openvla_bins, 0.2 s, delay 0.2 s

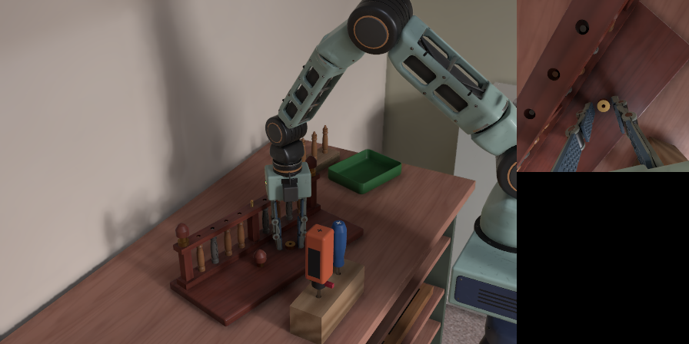R 72 153 1571, 5 88 48, 100 -8 5, 36. Base. Camera 938, -4 -88 -48

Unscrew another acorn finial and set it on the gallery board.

126 106 116 128 129 129 66 128 128 128
